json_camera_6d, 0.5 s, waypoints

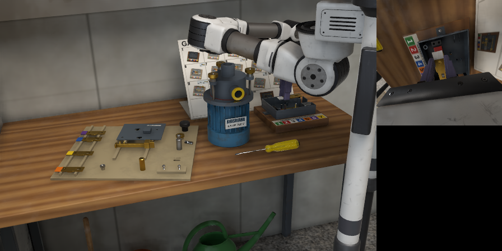R 337 -108 1565, -2 92 40, -25 -39 88, 24. Base. Camera 663, -5 -91 -41
{"arm": {"position": [0.337, -0.108, 1.565], "rotation": [-0.968, 0.084, -0.238, -0.251, -0.394, 0.884], "gripper": 0.024}, "base": [0.000, 0.000, 0.000]}

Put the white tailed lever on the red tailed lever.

{"arm": {"position": [0.339, -0.100, 1.568], "rotation": [-0.968, 0.084, -0.237, -0.251, -0.394, 0.884], "gripper": 0.000}, "base": [-0.001, 0.000, 0.000]}
